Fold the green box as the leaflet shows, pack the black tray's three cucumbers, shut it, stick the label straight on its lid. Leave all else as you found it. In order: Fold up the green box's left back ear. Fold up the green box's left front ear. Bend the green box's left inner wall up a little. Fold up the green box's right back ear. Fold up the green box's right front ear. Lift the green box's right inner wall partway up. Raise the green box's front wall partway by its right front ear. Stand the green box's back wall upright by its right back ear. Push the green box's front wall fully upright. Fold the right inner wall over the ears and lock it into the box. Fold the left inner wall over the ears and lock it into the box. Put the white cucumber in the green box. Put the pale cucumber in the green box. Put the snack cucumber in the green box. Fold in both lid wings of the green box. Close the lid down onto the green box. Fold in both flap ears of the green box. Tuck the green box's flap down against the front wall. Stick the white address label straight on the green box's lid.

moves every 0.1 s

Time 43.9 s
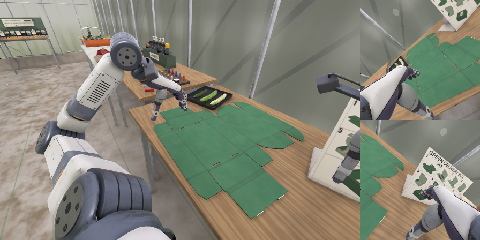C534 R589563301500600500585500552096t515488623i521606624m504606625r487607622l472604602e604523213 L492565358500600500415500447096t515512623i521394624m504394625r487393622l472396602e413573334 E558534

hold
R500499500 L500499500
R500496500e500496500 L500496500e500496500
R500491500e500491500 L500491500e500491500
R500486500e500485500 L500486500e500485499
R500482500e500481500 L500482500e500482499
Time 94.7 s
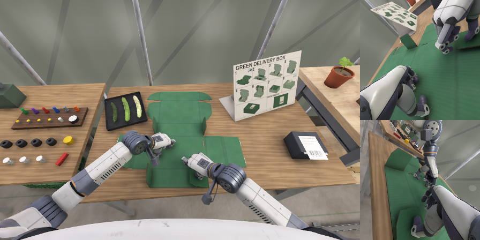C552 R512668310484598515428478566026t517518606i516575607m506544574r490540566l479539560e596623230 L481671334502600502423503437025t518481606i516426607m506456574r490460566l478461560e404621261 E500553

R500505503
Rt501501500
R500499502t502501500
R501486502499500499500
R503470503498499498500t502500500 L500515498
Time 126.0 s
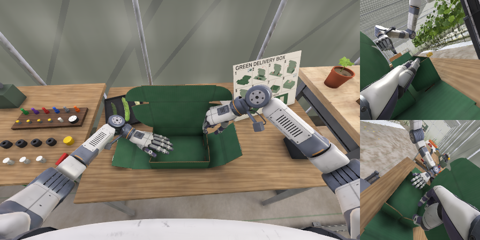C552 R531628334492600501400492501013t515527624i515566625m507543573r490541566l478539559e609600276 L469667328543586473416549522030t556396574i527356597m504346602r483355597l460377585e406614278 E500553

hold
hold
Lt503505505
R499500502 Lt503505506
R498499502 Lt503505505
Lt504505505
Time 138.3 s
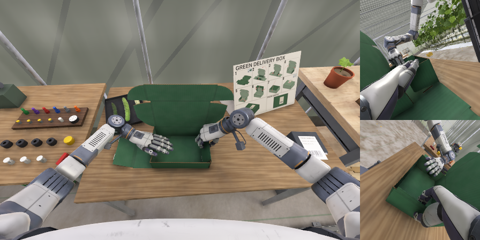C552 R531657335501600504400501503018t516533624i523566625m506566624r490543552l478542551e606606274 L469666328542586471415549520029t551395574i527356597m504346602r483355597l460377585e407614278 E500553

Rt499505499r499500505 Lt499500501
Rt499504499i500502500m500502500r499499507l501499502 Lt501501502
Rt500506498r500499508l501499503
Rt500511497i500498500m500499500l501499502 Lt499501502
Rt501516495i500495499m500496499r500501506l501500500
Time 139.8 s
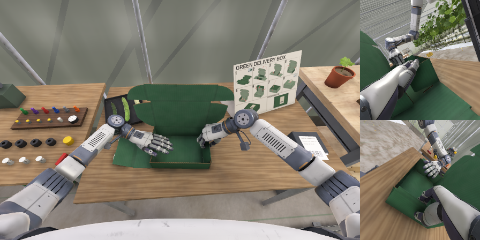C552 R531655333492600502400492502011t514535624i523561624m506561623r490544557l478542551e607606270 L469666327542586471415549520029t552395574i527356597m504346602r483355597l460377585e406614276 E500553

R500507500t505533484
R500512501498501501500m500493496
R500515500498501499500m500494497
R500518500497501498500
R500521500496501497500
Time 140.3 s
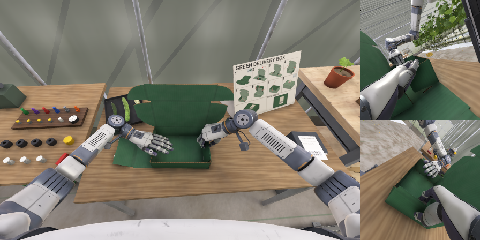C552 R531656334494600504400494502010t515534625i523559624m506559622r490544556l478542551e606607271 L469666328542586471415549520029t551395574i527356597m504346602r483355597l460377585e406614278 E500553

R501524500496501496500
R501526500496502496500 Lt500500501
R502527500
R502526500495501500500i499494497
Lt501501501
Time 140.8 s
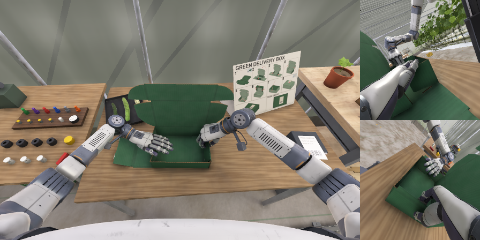C552 R531656335500600505400499502008t516535624i523558623m506558621r490544555l478542550e606607273 L469666328542586471415549520028t550394574i527356597m504346602r483355597l460377585e407614279 E500553

R502526500 Lt500501501
hold
Lt502501501
hold
Lt502501501
Rt503532485
R502526499494501500500t501516494i499497499m500498499r500500501 Lt500501501
R502526499494502497500t500499500i500501500m500501500
R502525500494502495500t500498500i500503500m500503500r500500501
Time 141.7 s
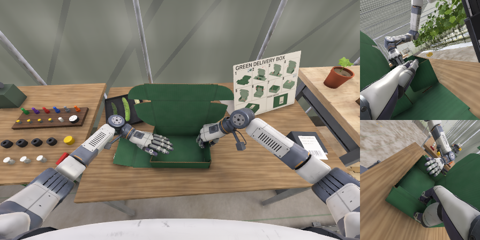C552 R531657335502600505400502502011t516532625i523558622m506558621r490543553l478542550e605607274 L469666328542586471415549520029t550395574i527356597m504346602r483355597l460377585e407614278 E500553

R503524499495501495500r500500501 Lt500500501
R505523499495501496500r500501503 Lt499500501
hold
Rt500505499r499501505 Lt500501501
Rt500507499i501507503m500506504r500498515l501497509 Lt500501501
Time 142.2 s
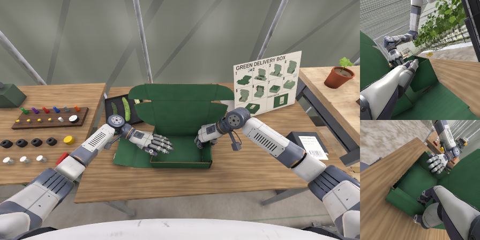C552 R530658335508600504400508503019t516527625i523561623m506561621r490543551l478542551e604607275 L469666328543586472415549520028t550394574i527356597m504346602r483355597l460377585e407614278 E500553

R507519498t500511497i500505502m500504503l501498508 Lt499501501
Rt501516496i500501501m500500501r500499511l501499504
Rt500502500i500498501m500499501r499499510l500500502 Lt499500502
Rt500501500r499498509
Rt501501499r500498511 Lt498500502
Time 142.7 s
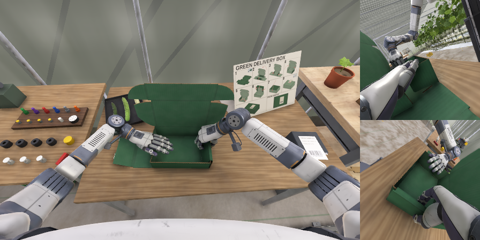C552 R531659334508600504400508503022t514527625i524565626m506565625r490542556l478539559e604607274 L469666328543586472415549520028t551394574i527356597m504346602r483355597l460377585e407614278 E500553

Rr500498512l501500501 Lt500502501
Rt501503499i500499499r500499513 Lt500501501
R506515499t500502500i500493500m500494500 Lt501502501
R507504498495502502500t500501500i500494500r500499511 Lt501501502
R508495498495502504500t500503499i500499499m500499499r500499509
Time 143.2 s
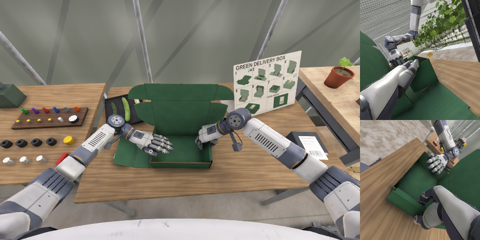C552 R531658334506600504400506504021t515527625i524563627m507564627r490540560l479539560e605607274 L469666328543586471415549520029t551395574i527356597m504346602r483355597l460377585e407614277 E500553

R508495499496502506500t501516496i499493497m499493496r500500504l500500499
R506497499498501508500t503527490i498488494m499488493r500501499l501500497
R503499500499500510500t504530487i497485494m499485493r500500497 Lt498500501
R501500500499500511500i498488495r500500497l501501497
R500503501t503527488i498488496m500488495r500500497l501500497
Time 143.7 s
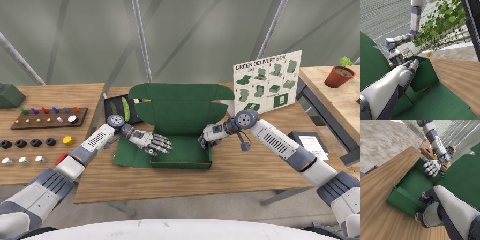C552 R532656332492600501400492505007t515536623i523558624m506558623r490541562l479539556e607606269 L469666327542586472415549520029t551395574i527356597m504346602r483355597l460377585e406614276 E500553

R499507501l500500498 Lt500501501
R499511501r500501497l500500498
R499514500499500498500t503528487l500500498
R499517500499500496500 Lt499501501
R499520500499500495500t504528487i498488495r500501498l500501498
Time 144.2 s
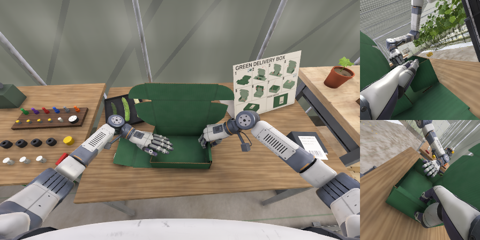C552 R532656333492600502400492505007t515536623i523557624m507557623r490543558l479539553e607607270 L469666328542586471415549520029t551395574i527356597m504346602r483355597l460377585e406614278 E500553

R500523500498501495500 Lt500501502
R501524500497501495500 Lt503502502
R502523500 Lt502501502
R502523500r500499499l500501499 Lt501501501
Lt500500501
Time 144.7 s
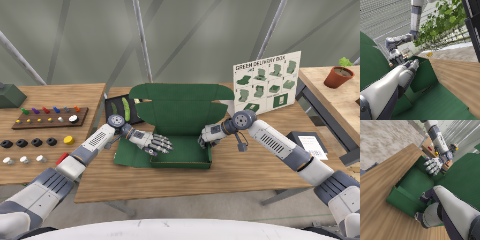C552 R532657334498600503400498505007t516535623i523556623m507557623r490544556l478541551e606607271 L469666328542586471415549520029t551395575i527356597m504346602r483355597l460377585e407614278 E500553

R503523500
hold
hold
hold
Lt502501501
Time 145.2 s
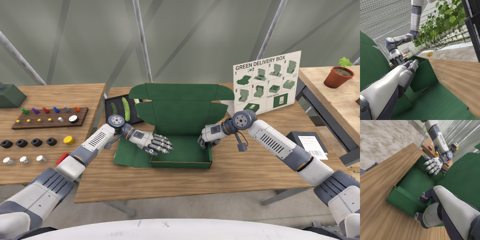C552 R532657334498600503400498505007t516534623i522556623m507556623r490544555l478541550e606607271 L469666328542586471415549520028t550394575i527356597m504346602r483355597l460377585e406614278 E500553

hold
hold
R502522499497501499500t502521492i499493497m499493497 L503490501499502500500t502502500
R502521499t500506498i500498499m500498499 L503476501499503500500t503502500
R503519498497501498500t500499500i500501500m500501500 L495468500t503501500e482491498
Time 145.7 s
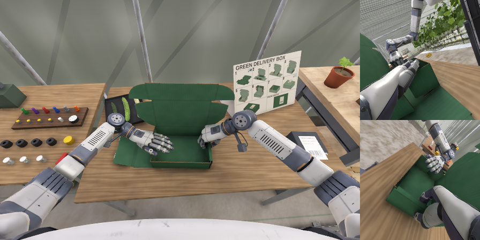C552 R532658334499600504400498505008t516533623i523556623m507556622r490544554l478541550e606607271 L470661327542586470415549522030t552396575i527356597m504346602r483355597l460377585e405614278 E500553

R503516498r500500501 L483470496t502499500
R504514498 L471473492
R504511497496501499500r500500501 L465475489t501500499
R504509497t499503500i501505502m499503502r500497512l501498509 L468481491t496498500
R503508498t500508498i501502501m499501501r500497511l501498508 L476488493t500499500
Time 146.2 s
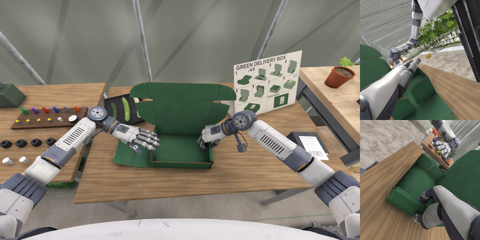C552 R532657333500600503400500506012t516531624i523558624m507558623r490542554l478540552e607607270 L456647322542586470415549522030t555396574i527356597m504346602r483355597l460377585e392608271 E500553

Rt501514496i500498499m499497499r500499507l501500503 L487494496t499500500
Rr499501501l501501498 Lt501500500
Rt501509498i500498500m500496499r499501499 Lt502501500
Rt501508498i500499500m500497499r500501499l500500498 Lt501500500
Rt501507498m500498500r500501499l500500498 L500501502500501500500
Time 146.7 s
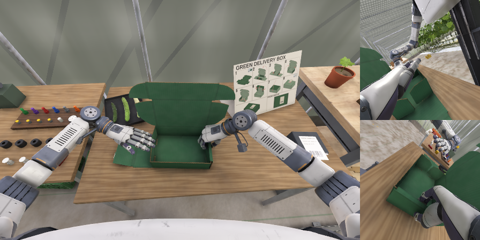C552 R532657333500600503400500506009t515533623i523558624m506558624r490542557l479540555e607607270 L453646321542586470416549522031t557396574i527356597m504346602r483355597l460377585e389606269 E500553

Rt500505499i500501500m500499500l500500498 Lt499500500
Rt500503499m500501500l500501498 Lt501500500
Rm500501500r500499502 Lt504502501i500502502m500501501
Ri500501500r500498503l501500500 Lt519520512i499510511m501507507r500509508l500501501
Lt520548530i498521519m501518515r502547523l502521515
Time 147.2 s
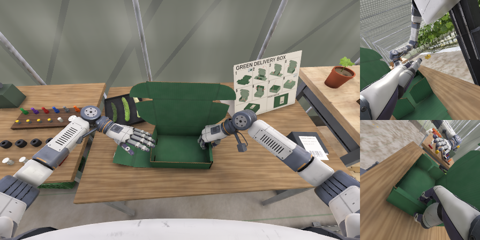C552 R532657333500600502400500506012t515532624i523559624m506559624r490543555l478541553e607607270 L452646321542586470416549523033t563401577i527359600m504349604r483358600l460377586e389606269 E500553

Rl501500501 Lt498575544i498527521m502534520r505589505l511563514
Rr500499503 L501501501t455588539i498525516m502535516r507587464l517578484
Lt445569520i499518509m501524508r506552450l513555460
Lt459539504m500513502l511520465
Lt483518497m500506500l505502486
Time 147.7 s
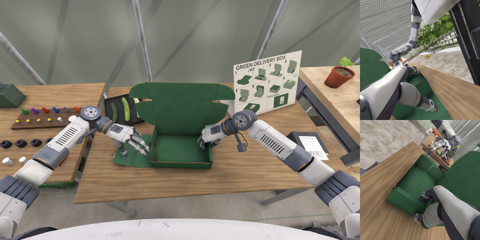C552 R532657333500600503400500506012t515532623i523559624m506559624r490543556l478541553e607607270 L452646321542586470416549523096t525506625i524393624m506391625r490460572l478461566e389606269 E500553

Lt490507498r500500494l502500494
Rt501506499i500499500m500499500
Rt501510498i500497500m500497499r500499502l500500499 L495497505501496500500t496488501i500516501m500512500l500500497
Rr500500501 L486491512503490500500
Rt501508498i500499500l500501498 L474484520506483500500t499487501i500513500m500512500
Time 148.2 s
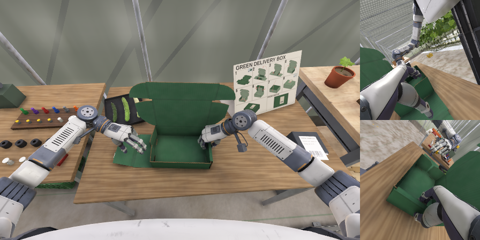C552 R532657333500600503400500506010t515533624i523558624m506558624r490543556l478541553e607607270 L450644323543586474414548518084t515504624i524408625m506403625r490460566l479461560e387605268 E500553

Rt500505499i500501500m500499500 L464477528509476500500i500512500m500512500
Rt500504499m500500501l501500500 L459476529510474500500t500496500i500506500m500512500e474482475
Rt500502500i500502501m500501501r500498503l501499501 L461480525508477501500i500505500m500511500e478483478
Rr500498504l501499503 L470492517505484501500t500498498i500504500m500505500e486489484
Rt500501500r500498505 L479507510503491500500t500491499m500504500
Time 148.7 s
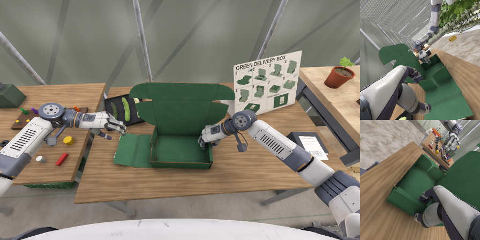C552 R532657333500600503400500506012t515532624i523560625m507559625r490542556l478540553e607607270 L432634336547588504412547491062t515496625i524418625m506419625r490460566l479461560e377598257 E500553

Ri500501500m500501500r500498505l500499503 L485523505501496500500t500497500
Rt500501500r500499506l500499503 L488536502500498500500t500487500i499508500m500508499r500500498l500499498
Rr500499506 L490542501t500496500i500502500m500502500r499500500l500499500
Rt500499500i500501500m500502500r500499506 L493542501t501484498i499506499m500506498r500500499l500500499
Rt500500499r500499507l501500502 L497538502t500501500i500496500m500496500r500500501l500500501
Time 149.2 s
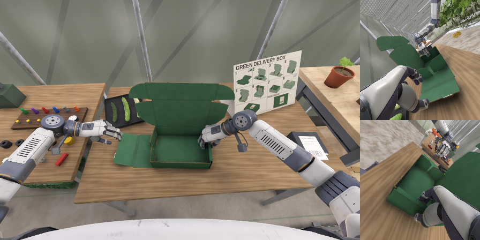C552 R532657333499600503400499506014t515532625i523561625m507560625r490541559l478539557e607607270 L425651338547588507413548488043t515482624i523425625m506425625r490460565l479461559e380603257 E500553

Rm500502500r500500507 L500528502
Rt500501500r500500508 L501513502500499501500m500495501
Rt500500501r500500509l500500502
Rr499500509
R500501502500500500500r499501509 L500501502
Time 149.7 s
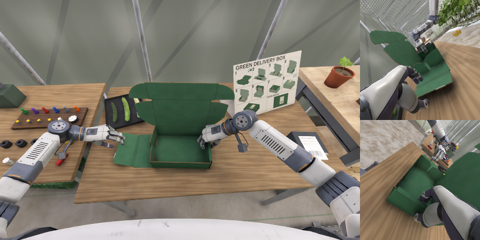C552 R532657333499600504400499507015t515532625i523561625m507562625r490539562l478539559e607607270 L425657338547588507413547488050t515485625i523421625m506421625r490460566l478461560e383606258 E500553

Rr499501510
Rr500503508
hold
Rr500502505
Rr500502504
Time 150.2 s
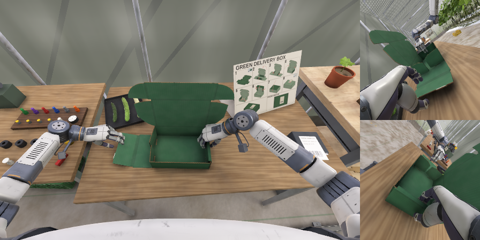C552 R532656333498600505400498507016t515532625i524562625m507563625r490540569l478539560e607606269 L425657338546588507413547487050t515485625i523421625m506421625r490460566l478461560e383606258 E500553

hold
R501510497497499499500 L502508500
R502516493494499498500r499501502 L505517500
R502518492493499497500m499499500r499500502 L509518500499500500500
Rr499500502 L512510501
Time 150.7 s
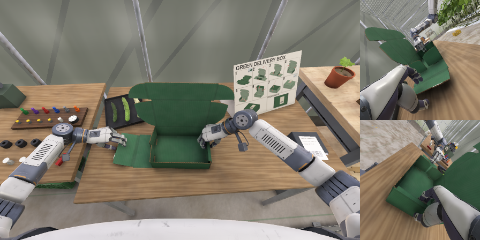C552 R532656333499600502400499507015t515532625i524562625m506562625r490542566l478539560e607606270 L427663337547588507413547487050t515485625i523421625m506421625r490460566l478461560e385608258 E500553

Rr500500504 L513503501
Rr500499504 L514501500
Rm501500500 L514495500500500502500
L512486501499500504500t500501500
Rr500499505 L512474501499500504500
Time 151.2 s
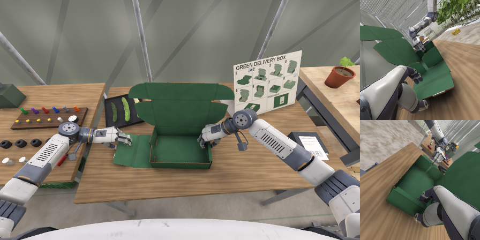C552 R532656333499600502400499506015t515532625i524562625m506562625r490541564l478539560e607606270 L433660337544590506411544487050t515486624i523421625m506421625r490460566l478461560e385608257 E500553

L514466501
Rr500499506 L519462501
L523462500500500500500e490489500
Rr500499507 L529462500
L535463500
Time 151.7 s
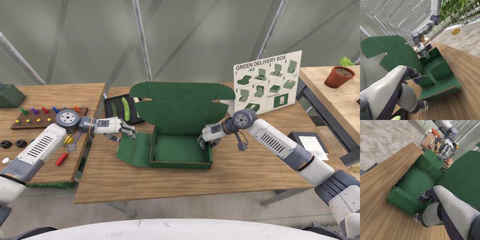C552 R532657333499600501400499506015t515532625i524562625m507562625r490540563l478539560e607606270 L443642337542591506410542487052t515487624i523421625m506421625r490460566l478461560e380603257 E500553

Rr500499508 L541468500t500498500
Rr500500509 L545474500t500497500
L546481500
L545487500t500496500
L541492501
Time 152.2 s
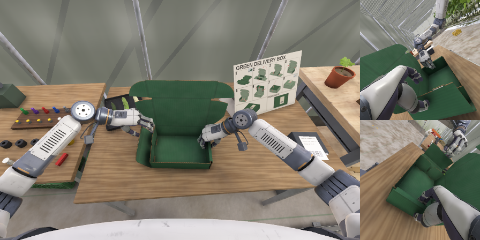C552 R532656333499600502400499506015t515532625i524562625m507562625r490539565l478539560e607606270 L465630336542591506410542487051t515487625i523421625m506421625r490460566l478461560e384604263 E500553

Rr500501508 L533497501
L521500501
L510501501
hold
Lt501498499
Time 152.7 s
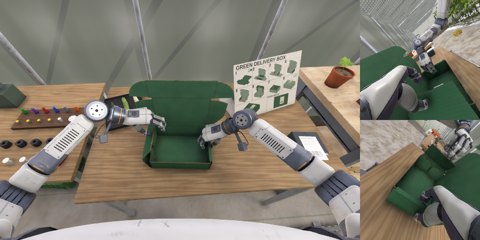C552 R532656333499600502400499506015t515532625i524562625m507562625r491539565l478539560e607606270 L474629336542591506410542487050t515485625i523421625m506421625r490460566l478461560e388607266 E500553

Rr499501508
hold
hold
L501500502t500500501
hold
hold
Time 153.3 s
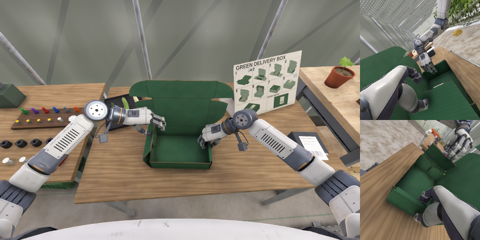C552 R532656333499600502400499506015t515532625i524562625m507562625r490539565l478539560e607606270 L474628336542590506410543487050t515485625i523421625m506421625r490460566l478461560e388607267 E500553

hold
L497493498499504505500t500500499
L492484495499507511500
L486478494499509515500
L481477494499509517500
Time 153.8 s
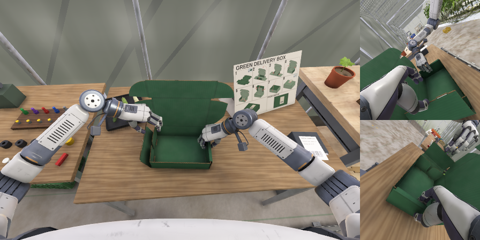C552 R532656333499600502400499506015t515532625i524562625m507562625r490539565l478539560e607606270 L470622334528596502404528496050t515485624i523421625m506421625r490460566l478461560e386601271 E500553

L474481497499506516500
L468487500499502513500t500500501
L460493501499501509500t500501501
Rr500502508 L455496502499500507500
L448502502
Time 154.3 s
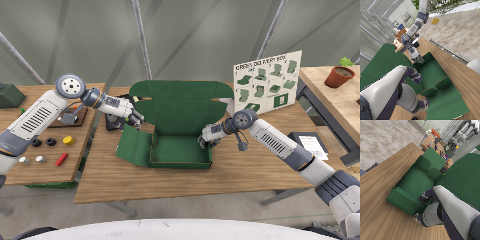C552 R532656333499600502400499506015t515532625i524562625m507562625r490540565l478539560e607606270 L450617333509600500400509499051t515486625i523421625m506420625r490460566l478461560e378591272 E500553

L443508502
L442516502e481484476
L446524503
L456539503
L469552502500501501500
